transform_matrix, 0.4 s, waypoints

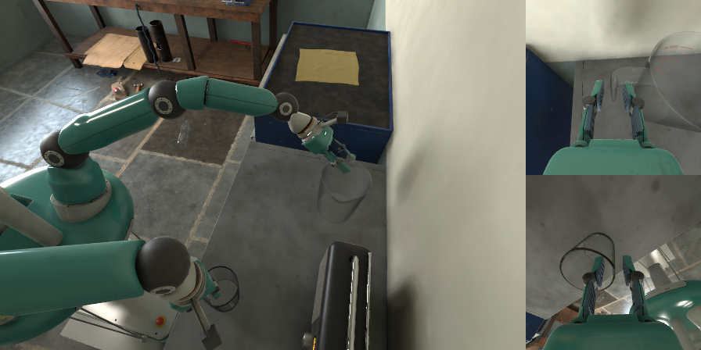R 564 -48 77, 3 4 -100, -64 -76 -5, 31. L 812 376 91, 81 -10 -58, -12 -99 0, 31. Camera 722 -133 662, -17 57 -80, 96 26 -2
right matrix: 0.764 -0.645 0.034 0.564 -0.646 -0.763 0.042 -0.048 -0.001 -0.054 -0.999 0.077; gripper: 0.031
left matrix: 0.575 -0.123 0.809 0.812 -0.071 -0.992 -0.100 0.376 0.815 0.000 -0.580 0.091; gripper: 0.031

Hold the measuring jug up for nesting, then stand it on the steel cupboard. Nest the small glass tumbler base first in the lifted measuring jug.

right matrix: 0.764 -0.644 0.035 0.565 -0.645 -0.763 0.042 -0.048 0.000 -0.055 -0.998 0.075
left matrix: 0.572 -0.121 0.811 0.823 -0.071 -0.993 -0.098 0.375 0.817 -0.002 -0.577 0.084
